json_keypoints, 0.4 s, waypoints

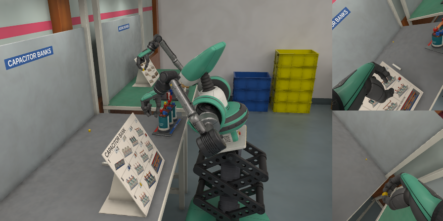R 591 -299 342, 1 0 -100, 92 39 1, 6, tips 16 38 124, 24 59 125, 7 58 125, -10 43 56, -22 42 51. L 332 346 279, 0 0 -100, -95 30 0, 21, tips 15 -29 124, 24 -65 125, 6 -64 125, -10 -40 66, -21 -39 60. Base. Camera -70 1571 784, 25 -90 -36, -97 -25 -3
{"right": {"points": [590.3, -299.0, 462.2, 579.4, -303.8, 342.1, 603.2, -293.9, 342.3], "thumb": [15.6, 37.6, 124.0], "index": [24.2, 59.0, 124.9], "middle": [6.6, 57.7, 124.7], "ring": [-9.7, 43.2, 55.7], "little": [-22.0, 42.1, 50.8]}, "left": {"points": [331.8, 346.1, 399.0, 312.0, 352.3, 279.0, 351.2, 339.9, 279.0], "thumb": [15.2, -28.5, 124.3], "index": [23.7, -64.8, 125.3], "middle": [5.9, -64.4, 124.9], "ring": [-9.8, -40.3, 65.8], "little": [-21.5, -39.4, 59.6]}, "base": [0.0, 0.0, 0.000]}

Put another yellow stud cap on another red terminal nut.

{"right": {"points": [588.5, -298.2, 463.3, 580.5, -301.9, 343.2, 599.0, -294.2, 343.4], "thumb": [16.7, 46.8, 120.9], "index": [22.9, 55.3, 123.9], "middle": [6.3, 52.9, 122.7], "ring": [-10.2, 42.7, 55.8], "little": [-21.6, 42.0, 51.0]}, "left": {"points": [330.0, 346.6, 399.4, 310.6, 352.8, 279.4, 349.6, 340.4, 279.4], "thumb": [15.5, -28.3, 124.0], "index": [23.7, -65.6, 125.4], "middle": [5.8, -63.8, 124.8], "ring": [-9.8, -40.4, 65.8], "little": [-21.3, -39.4, 59.6]}, "base": [31.0, -37.6, -0.163]}
